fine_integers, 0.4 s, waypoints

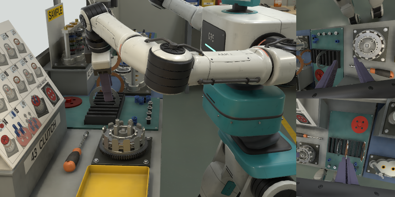R 444 -318 267, 3 13 -99, -20 -97 -13, 2. L 452 -33 179, -11 -40 -91, 4 91 -41, 54. Base. Camera 484 970 549, -14 -92 -37, -99 15 0
44356,-31816,26741,-29946,3091,-194,190,45218,-3328,17928,-917,-29780,6282,5392,0,0,0

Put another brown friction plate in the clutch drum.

45475,-24280,25649,-26948,2772,-586,0,47557,-6998,21162,446,-28166,9940,5392,-2,-1,0
